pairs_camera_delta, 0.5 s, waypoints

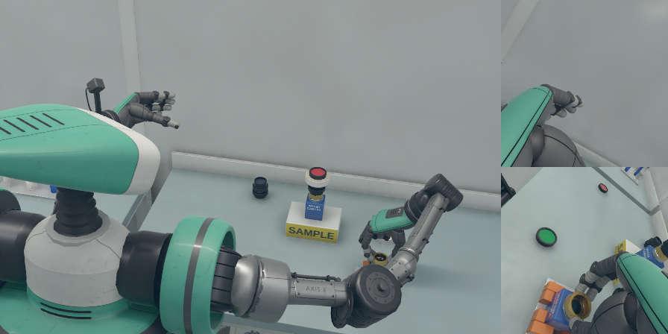R 294 201 1557, -1 83 56, -94 -20 28, 26, tips 14 27 124, 24 68 125, 6 67 124, -10 40 63, -21 40 58. L -170 -122 1498, 96 8 26, 17 57 -81, 96, tips 15 12 123, 21 -106 124, 4 -106 125, -13 -107 122, -28 -104 102. Base. Camera 1126, 1 -82 -57

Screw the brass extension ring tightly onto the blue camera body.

R: position x=-3 y=-1 z=+1 rotation rx=-0.3 ry=+41.6 rz=+27.4 grip=-15 thumb thumb_x=+3 thumb_y=+12 thumb_z=-3 index index_x=-1 index_y=-6 index_z=-1 middle middle_x=+0 middle_y=-5 middle_z=-1 ring ring_x=+0 ring_y=+0 ring_z=-5 little little_x=+0 little_y=+1 little_z=-4 | L: position x=+0 y=+0 z=-1 | base forward=+0 left=+0 turn_left=+0.0
